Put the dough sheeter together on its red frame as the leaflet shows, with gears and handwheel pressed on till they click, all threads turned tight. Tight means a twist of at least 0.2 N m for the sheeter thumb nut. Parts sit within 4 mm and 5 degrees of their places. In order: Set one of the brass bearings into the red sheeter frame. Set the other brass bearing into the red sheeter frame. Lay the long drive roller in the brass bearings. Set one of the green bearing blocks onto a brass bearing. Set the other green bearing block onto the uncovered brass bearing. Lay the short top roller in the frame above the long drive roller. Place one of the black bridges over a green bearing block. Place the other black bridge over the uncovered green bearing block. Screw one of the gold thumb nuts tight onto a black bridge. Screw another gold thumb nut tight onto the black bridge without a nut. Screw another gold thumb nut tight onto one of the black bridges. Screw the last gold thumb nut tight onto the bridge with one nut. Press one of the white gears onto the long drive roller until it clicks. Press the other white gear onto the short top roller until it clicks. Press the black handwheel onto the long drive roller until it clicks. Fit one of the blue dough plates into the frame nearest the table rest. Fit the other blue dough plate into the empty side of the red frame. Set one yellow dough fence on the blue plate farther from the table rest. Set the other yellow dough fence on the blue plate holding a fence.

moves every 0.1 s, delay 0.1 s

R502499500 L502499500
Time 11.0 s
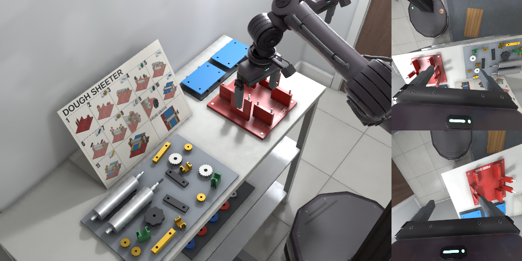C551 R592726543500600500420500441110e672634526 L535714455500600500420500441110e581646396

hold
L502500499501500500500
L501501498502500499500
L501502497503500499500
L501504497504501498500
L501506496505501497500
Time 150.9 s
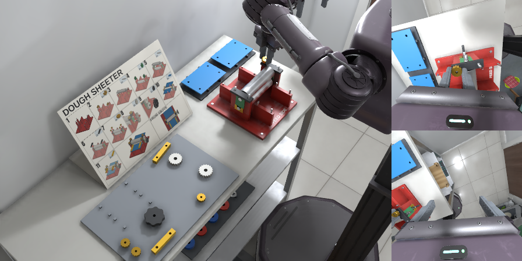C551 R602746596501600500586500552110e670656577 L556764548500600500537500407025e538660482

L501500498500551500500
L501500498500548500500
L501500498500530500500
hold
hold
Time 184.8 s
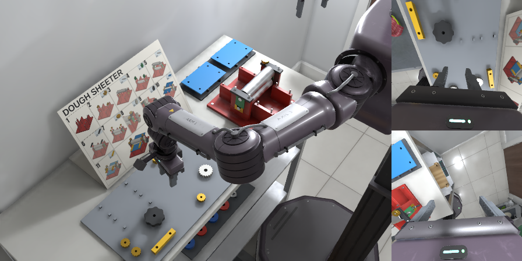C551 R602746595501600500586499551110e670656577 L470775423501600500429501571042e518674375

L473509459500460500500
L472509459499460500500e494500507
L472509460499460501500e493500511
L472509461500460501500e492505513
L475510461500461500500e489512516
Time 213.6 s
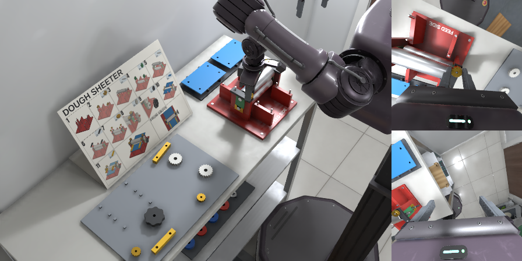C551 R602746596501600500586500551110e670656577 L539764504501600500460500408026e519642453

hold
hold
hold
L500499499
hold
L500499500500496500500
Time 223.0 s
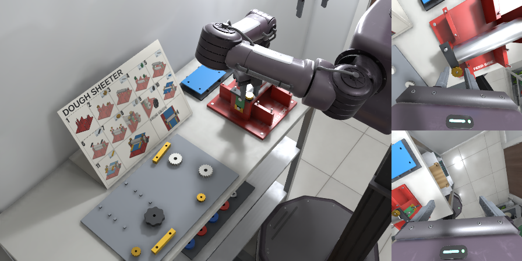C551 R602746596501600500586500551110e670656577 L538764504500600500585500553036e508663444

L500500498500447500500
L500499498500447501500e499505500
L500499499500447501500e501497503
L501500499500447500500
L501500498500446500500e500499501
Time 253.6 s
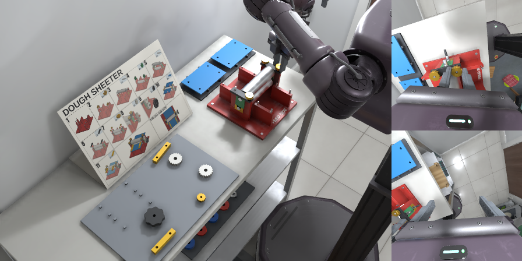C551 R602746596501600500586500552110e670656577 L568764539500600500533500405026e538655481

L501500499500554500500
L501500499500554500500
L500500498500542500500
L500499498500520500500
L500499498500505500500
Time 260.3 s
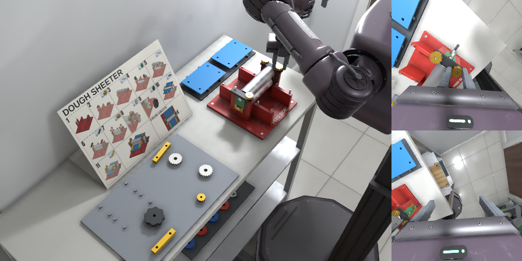C551 R602746596501600500586500552110e670656577 L568764539500600500594500467026e538655481

L500499499500553500500e500503501
L500499499500553500500e503500502
L500499499500553500500e503500502
L500499499500553500500e501501501
L500499499500553500500e504498502
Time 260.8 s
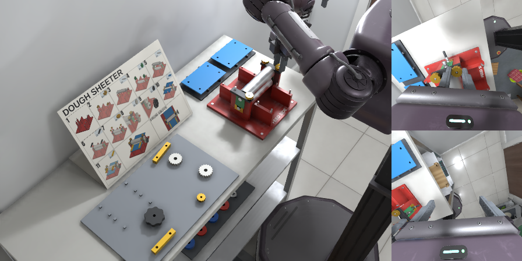C551 R602746596501600500586500551110e670656577 L568764539500600500523500403026e538655481

L500499499500553500500
L500499499500550500500
L500499499500531500500
L500499499500511500500
hold
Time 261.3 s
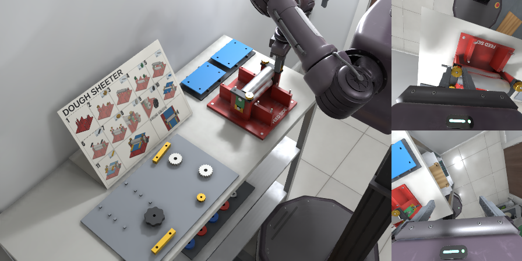C551 R602746596501600500586500552110e670656577 L568764539500600500448500415026e541651481

hold
L500499499500499500510
hold
hold
hold
L501499497500496500500
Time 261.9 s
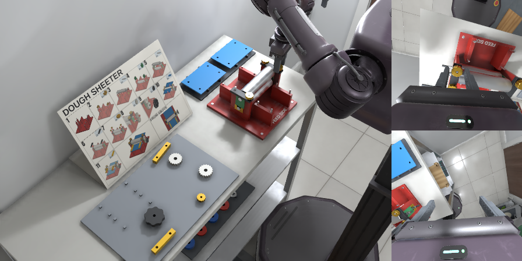C551 R602746596501600500586500552110e670656577 L568764539501600500448500415036e541651481

L501499497500478500500
L500499498500458500500
L500500498500448500500
L500500498500447500500
L500499499500447500500
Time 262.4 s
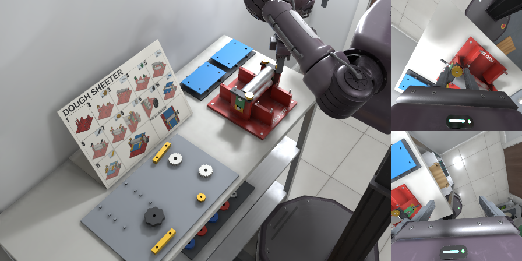C551 R602746596501600500586500551110e670656577 L568764539500600500508500400036e536657480

L500499498500447500500
L500500498500447500500
L501500498500447500500
L500499498500447500500
L500499498500447500500e500509501
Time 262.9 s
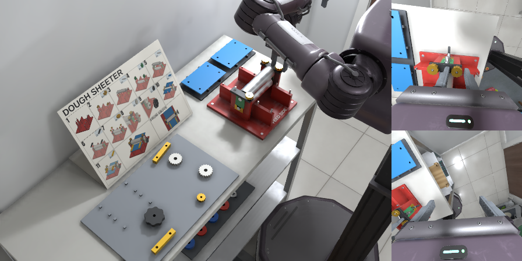C551 R602746596501600500586500552110e670656577 L568764539500600500589500454036e532667479

L500500499500447500500
L501499499500447500500e504500503
L500499498500447500500e503497502
L500499498500447501500e504500503
L501500498500447500500e504501503
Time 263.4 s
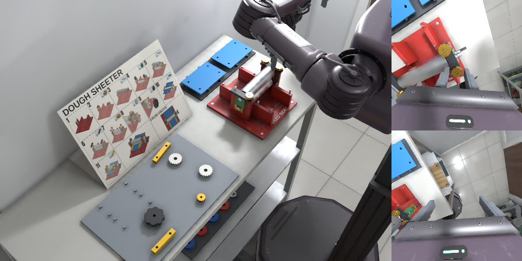C551 R602746596500600500586500552110e670656577 L567764539500600500587500550036e532668479

L500499498500447500500e501502501
L500499498500447500500e501501501
L500499498500447500500e501501501
L500499499500447500500e503499502
L500499499500446500500e503499502
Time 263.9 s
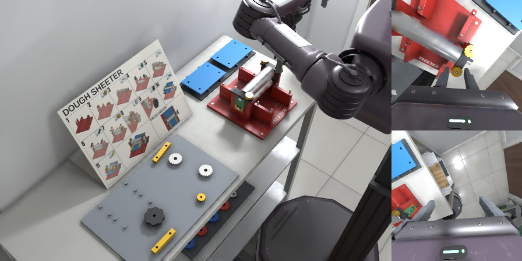C551 R602746596501600500586500552110e670656577 L568764538500600500504500600036e532668479

L501499498500446500500e501502501
L501499498500447500500e501501501
L500500498500447500500e501504501
L500499498500447500500e501502501
L500499498500447500500e501502501
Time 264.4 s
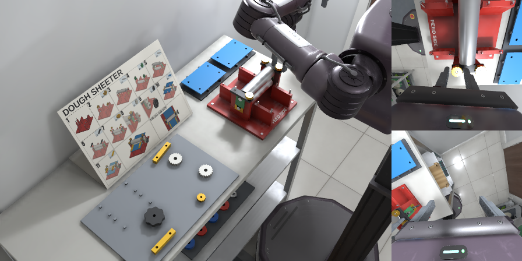C551 R602746596501600500586500551110e670656577 L568764538500600500418500557036e532668479

L500499499500451500500e501500501
L500500498500469500500
L500499498500489500500
hold
hold
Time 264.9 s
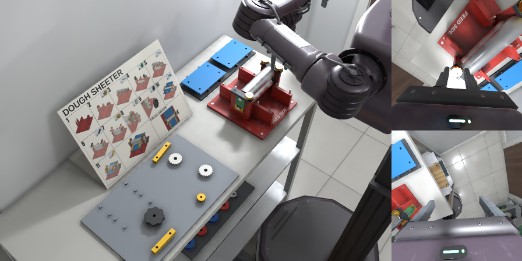C551 R602746596501600500586500552110e670656577 L568764538500600500400500502036e532668479

L500500499500500500464
hold
hold
hold
hold
hold
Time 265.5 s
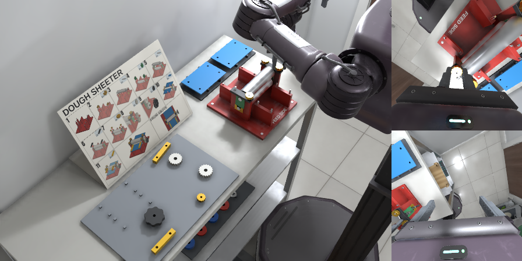C551 R602746596501600500586500552110e670656577 L568764539500600499400500502026e532669479

L500499498500504500500
L500499498500523500500e504491502
L500499498500542500500
L500499498500551500500
L500499498500553500500e509483503
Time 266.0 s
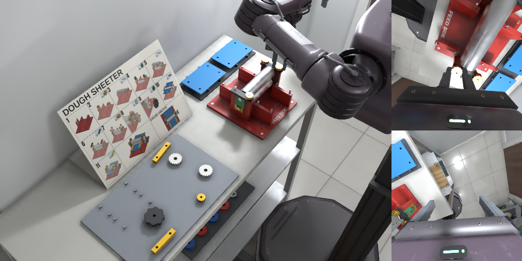C551 R602746596501600500586500552110e670656577 L568764539500600499415500552026e534664480

L500499498500554500500
L500499498500553500500
L500499498500553500500
L500499498500553500500e507491502
L500499498500553500500e502499501
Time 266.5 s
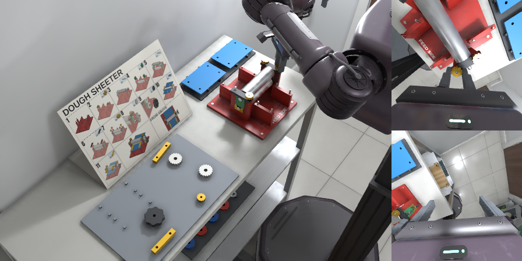C551 R602746596501600500586500552110e670656577 L568764539500600500499500600026e538656481

L500499499500553500500e500502501
L500499499500553500500e501501501
L500499499500553500500e501501501
L500499499500553500500e501501501
L500499499500554500500e502499501
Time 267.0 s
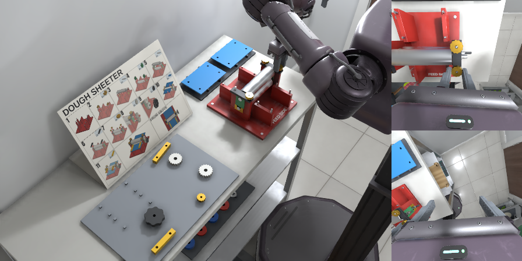C551 R602746596501600500586500552110e670656577 L568764538500600500584500555026e538656481

L500499499500554500500e502499501
L500499499500553500500e501502501
L500499499500553500500e500503501
L500499499500553500500e501502501
L501499499500553500500e501501501
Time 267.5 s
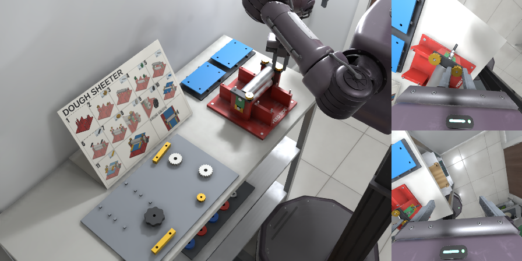C551 R602746596501600500586500552110e670656577 L567764538500600500591500458026e538656481

L501499499500554500500e503500502
L501499499500554500500e503499502
L501499499500553500500e503500502
L501499499500553500500e501502501
L501499499500554500500
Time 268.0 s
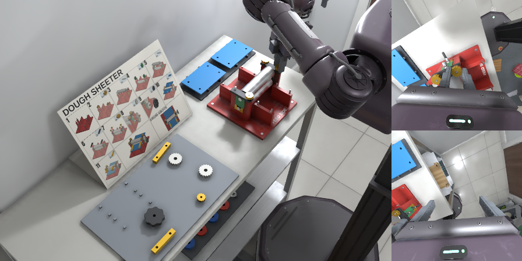C551 R602746596501600500586500552110e670656577 L567764538500600500513500401026e538655481

L501499499500554500500
L501499498500550500500
L501499498500531500500
hold
hold
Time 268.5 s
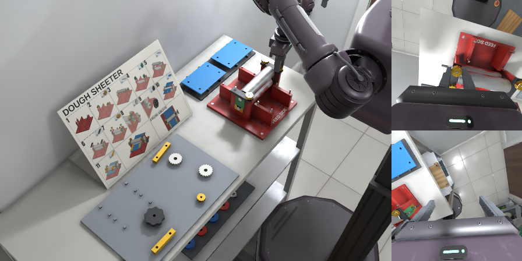C551 R602746596501600500586500551110e670656577 L567764539500600500448500415026e542650481

hold
L501499498500500500510
hold
hold
hold
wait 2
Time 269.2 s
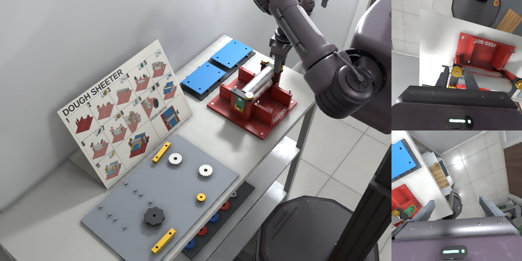C551 R602746596500600500586500552110e670656577 L568764539500600500447500415036e542650482

L499500499500488500500
L499500499500466500500
L500499498500451500500
L500499498500447500500
L500499498500447500500
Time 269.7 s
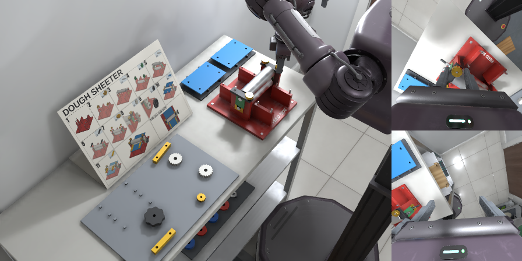C551 R602746596501600500586500551110e670656577 L568764539500600500509500400036e538656481

L500499499500447500500
L501499499500447500500
L501500498500447500500
L500500498500447500500
L500499498500447500500
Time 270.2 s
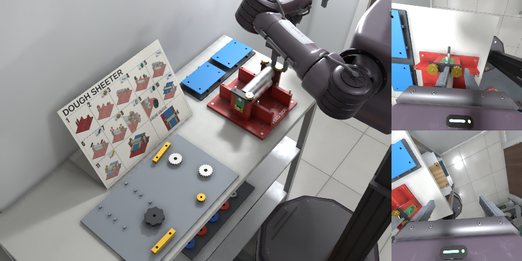C551 R602746596501600500586500552110e670656577 L568764539500600500589500454036e533665480

L500499498500448501500e498510500
L500500498500447501500e502504502
L501499499500447500500e501501501
L501499499500447500500e501500501
L500499498500447500500e501501501
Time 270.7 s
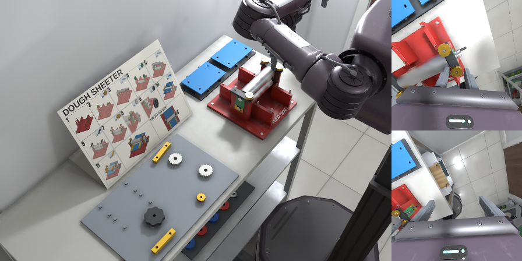C551 R602746596501600500586500552110e670656577 L568764539500600500587500550036e532668479

L500499498500447500500e503498502
L500500498500447500500e501501501
L500499499500447500500e501501501
L500499499500446500500e501501501
L500499498500447501500e504501503
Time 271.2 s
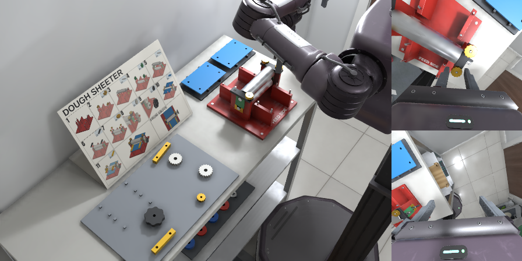C551 R602746596501600500586500552110e670656577 L567764539500600500504500600036e532668479

L501499498500447500500e503499502
L501499498500447500500e501502501
L500499498500447500500e501502501
L500500498500447500500e501500501
L500500498500447500500e501501501
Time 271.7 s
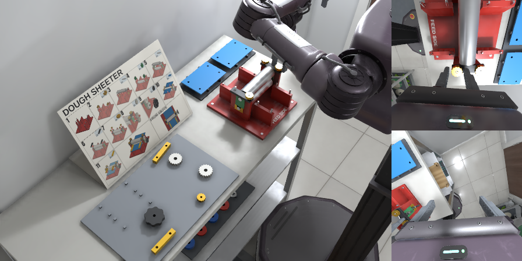C551 R602746596501600500586500552110e670656577 L568764539500600500418500557036e532668479

L500499498500446500500e503499502
L500499499500458500500
L500499499500481500500e501500501
hold
L501499498500500500500
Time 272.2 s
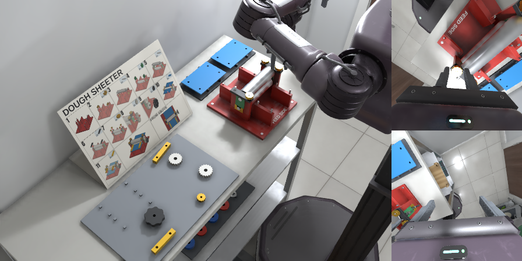C551 R602746596501600500586500552110e670656577 L567764539500600500400500503036e532667480

L501500498
hold
L500499498500500500464
L500499498
hold
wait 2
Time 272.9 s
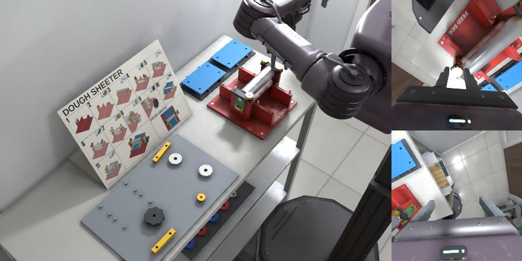C551 R602746596501600500586500552110e670656577 L568764539500600499400500503026e532668480

hold
L500499498500512500500
L500499498500534500500
L500499498500549500500e506485502
L500499499500553500500
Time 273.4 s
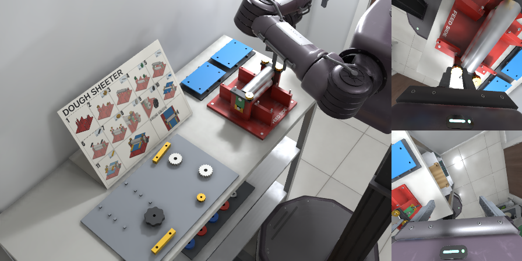C551 R602746596501600500586500552110e670656577 L568764539500600499410500544026e534664480

L500499499500554500500
L500499499500554500500e510484503
L500499499500553500500
L500499498500553500500e507490502
L500499498500554500500e503497501
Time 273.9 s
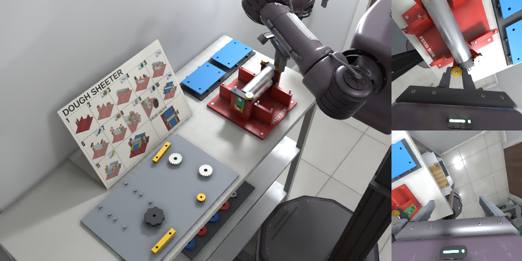C551 R602746596501600500586500552110e670656577 L568764539499600500490500600026e538656481

L500499499500554500500e501501501
L500499499500554500500e501502501
L500499499500554500500e501502501
L500499499500554500500e500503501
L500499499500554500500
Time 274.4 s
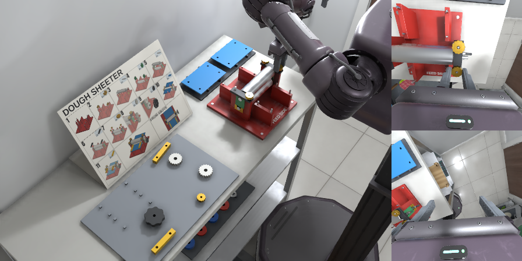C551 R602746596501600500586500552110e670656577 L568765538500600500580500560026e537656481

L500499499500554500500e503499502
L500499499500554500500e500503501
L500499499500554500500e500503501
L500499499500554500500e502502502
L500499499500554500500e502500501
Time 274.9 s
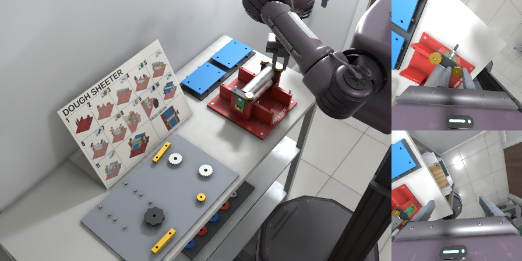C551 R602746596501600500586500552110e670656577 L568765538500600500593500463026e538656481

L500499499500554500500e501502501
L500499499500554500500e501502501
L500499499500554500500e501501501
L500499498500554500500e501501501
L500499498500555500500
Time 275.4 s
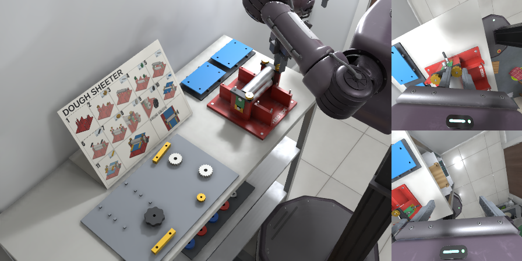C551 R602746596500600500586500551110e670656577 L568765539500600500520500402026e538656481

L500499498500544500500
L500499499500522500500
hold
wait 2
L500499499501500500511
hold
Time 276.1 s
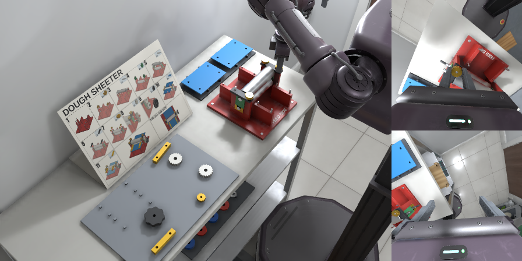C551 R602746596501600500586500552110e670656577 L568765539500600500480500402025e540653481

hold
hold
hold
L501500498500500500500
L501497498
L500492498
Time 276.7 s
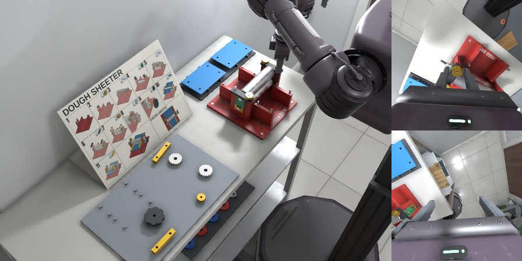C551 R602746596501600500586500552110e670656577 L568764539500600500480500402036e540653481

L495485496500496500500
L486479493500488500500
L473478490500477500500
L461482486500466500500
L453487484500460500500
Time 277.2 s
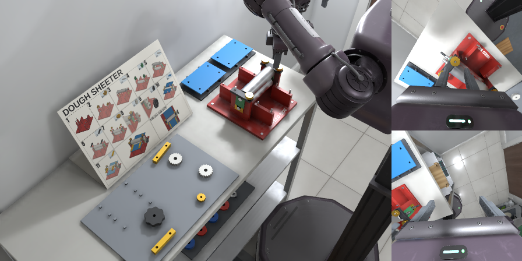C551 R602746596500600500586500552110e670656577 L559755536500600500505500400036e531648473

L451491483500459500500
L451493482500458500500
L451495482500458500500
L450496483500458500500
L450497483500458500500
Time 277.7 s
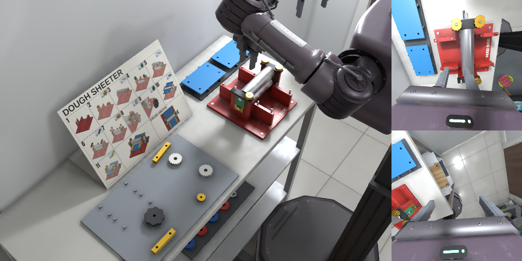C551 R602746596501600500586500552110e670656577 L532751527500600500575500434036e517651458

L450498483500458500500
L450499483500459501500
L450499483500459501500
L451500483500458500500
L451500482500458500500
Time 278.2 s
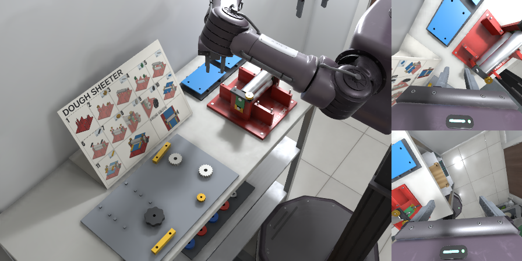C551 R602746596501600500586500552110e670656577 L504751519500600500600500508036e510657447

L451501482500458500500
L451502483500459501500
L453503484500461501500
L459503486500466500500
L469503488500475500500
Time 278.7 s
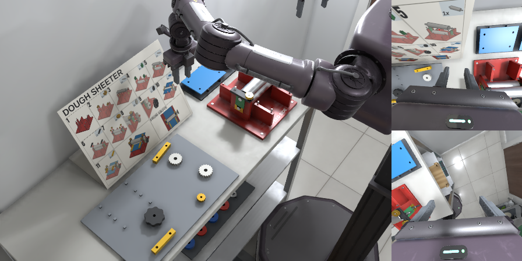C551 R602746596501600500586500552110e670656577 L478752510500600500566500575036e508663444

L480502491500484501500
L489501495500492501500
L495500497500497500500
hold
hold
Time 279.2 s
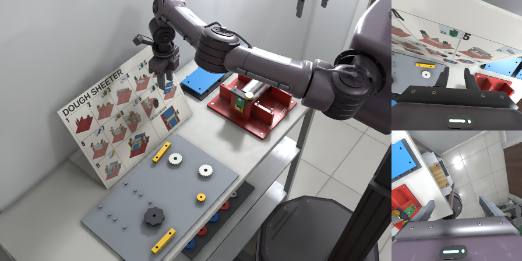C551 R602746596501600500586500552110e670656577 L469753507500600500548500588036e508665446

hold
hold
hold
L501500498
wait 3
B500502505
B501509518
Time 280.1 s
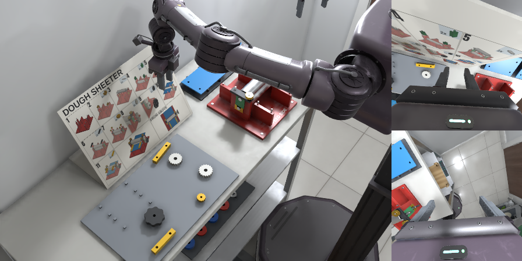C551 R601746596500600500585500552110e670656577 L469753506500600500548500588036e508665445

B502518536
B502526551
B502530559
B502531559
B502527551
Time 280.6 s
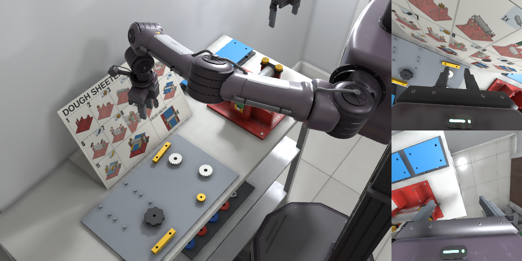C551 R565746577501600500574499567110e636656572 L451754465501600500530500595036e502665412

R506500502500501501500 B502519537
B501509520
L506497505499500501500 B501504511
B503508519
L501500500 B506517536
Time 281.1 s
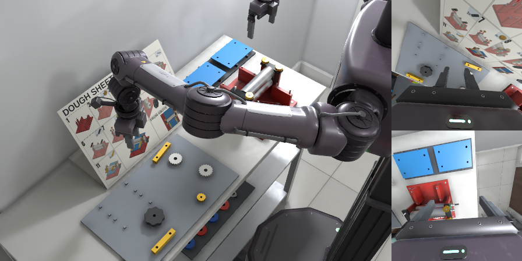C551 R550746568500600500568500573110e621657568 L448753446499600499521501598036e501665396

B509525552
B510529559
B510529559
B509524550
B506516535
